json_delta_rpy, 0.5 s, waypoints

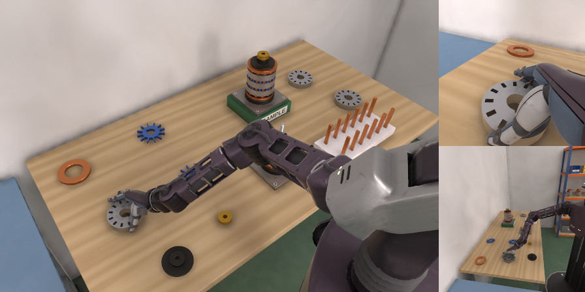R 624 -179 19, 39 46 -80, 86 -50 13, 81, tips 13 -9 102, 23 101 98, 3 96 103, -11 95 100, -26 104 71. Base. Camera 151 238 891, 27 -64 -72, -92 -39 0

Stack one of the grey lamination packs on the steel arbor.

{"arm": {"position": {"x": 1.0, "y": -1.2, "z": 20.8}, "rotation": {"roll": 0.2, "pitch": 0.2, "yaw": 0.0}, "grip": 0.99, "thumb": {"thumb_x": -0.7, "thumb_y": 32.3, "thumb_z": 1.2}, "index": {"index_x": 0.3, "index_y": 3.1, "index_z": -2.3}, "middle": {"middle_x": 1.4, "middle_y": -20.9, "middle_z": 2.1}, "ring": {"ring_x": 1.7, "ring_y": -11.0, "ring_z": 3.3}, "little": {"little_x": -0.1, "little_y": 0.3, "little_z": -0.4}}, "base": {"forward": 0.1, "left": 0.0, "turn_left": 0.0}}
